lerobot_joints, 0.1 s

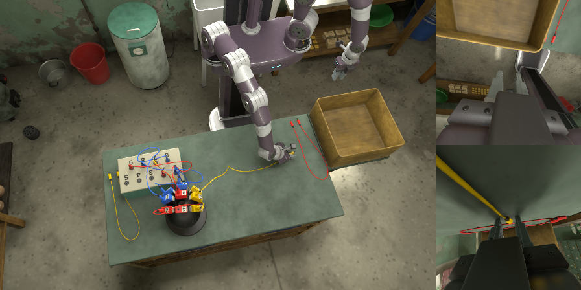R joints -19 89 12 52 73 47 37, 467 116 18, -12 70 -70, -98 -17 0, 29. L joints 52 -10 54 114 2 22 -54, 210 374 250, 0 -2 -100, -1 -100 2, 26. Torso joints 845. Base. Camera 974 -369 1446, -40 9 -91, 20 98 1
{"right_j1.pos": -18.9, "right_j2.pos": 89.3, "right_j3.pos": 12.3, "right_j4.pos": 52.2, "right_j5.pos": 73.2, "right_j6.pos": 47.1, "right_j7.pos": 36.5, "right_grip.pos": 31, "left_j1.pos": 51.7, "left_j2.pos": -9.5, "left_j3.pos": 53.9, "left_j4.pos": 114.3, "left_j5.pos": 1.6, "left_j6.pos": 22.3, "left_j7.pos": -53.6, "left_grip.pos": 28, "t1.pos": 844.8, "forward.pos": 0.0, "left.pos": 0.0, "turn_left.pos": 0.0}

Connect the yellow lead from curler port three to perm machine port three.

{"right_j1.pos": -19.0, "right_j2.pos": 89.2, "right_j3.pos": 12.3, "right_j4.pos": 52.3, "right_j5.pos": 73.2, "right_j6.pos": 47.0, "right_j7.pos": 36.5, "right_grip.pos": 0, "left_j1.pos": 51.7, "left_j2.pos": -9.5, "left_j3.pos": 53.9, "left_j4.pos": 114.3, "left_j5.pos": 1.6, "left_j6.pos": 22.3, "left_j7.pos": -53.6, "left_grip.pos": 28, "t1.pos": 844.9, "forward.pos": 0.0, "left.pos": 0.1, "turn_left.pos": 0.0}
